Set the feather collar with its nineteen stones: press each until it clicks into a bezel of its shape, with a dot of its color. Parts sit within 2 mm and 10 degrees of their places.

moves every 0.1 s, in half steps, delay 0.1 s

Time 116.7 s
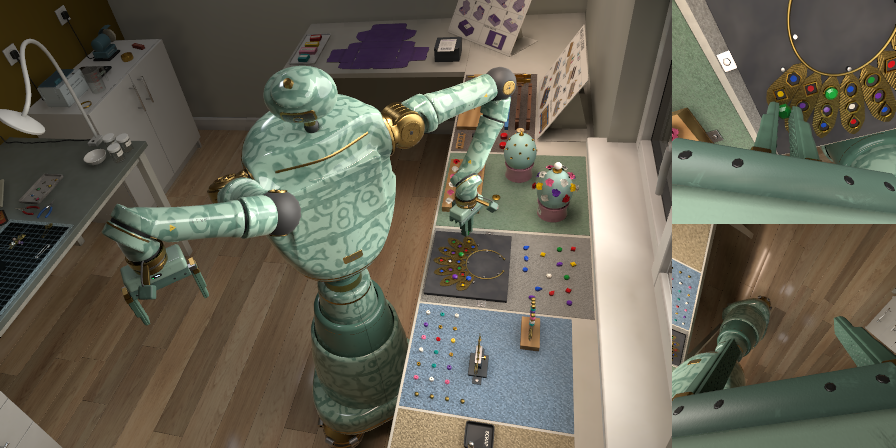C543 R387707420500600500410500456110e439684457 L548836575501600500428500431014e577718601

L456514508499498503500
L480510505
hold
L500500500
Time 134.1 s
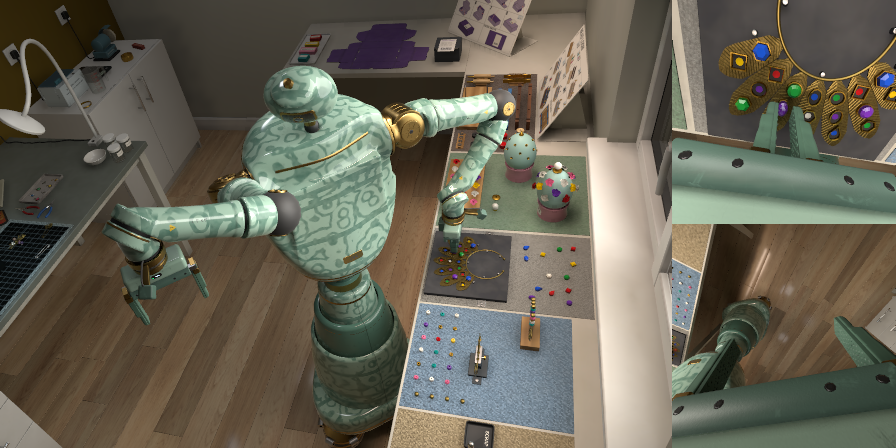C543 R387707420500600500410500456110e439684457 L540840563500600500471500404015e577733597

L587490446500514500500
L599492439499516498500
L601494435499516498500
L601496435499516498500
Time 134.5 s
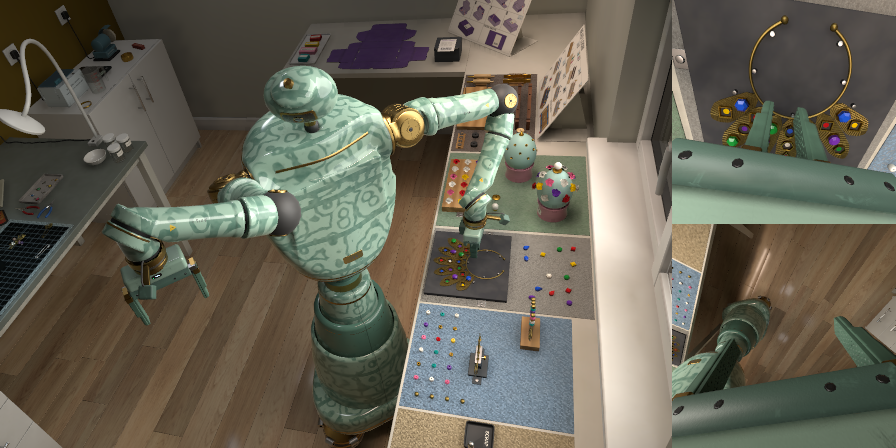C543 R387707420500600500410500456110e439684457 L554838555501600500464500407025e578729596

L601498435499516498500
L602500437499516498500
L602504437499516498500
L601506435499516498500e507530456
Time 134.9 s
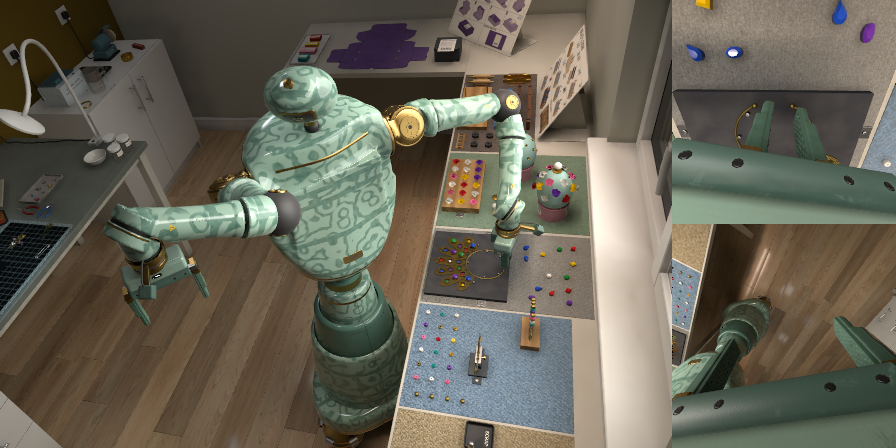C543 R387707420500600500410500456110e439684457 L578838540502600499452500412025e579732592

L601510435499516498500e504538449
L603512434498518497500e502544441
L595516441499516498500
L587514446499514498500
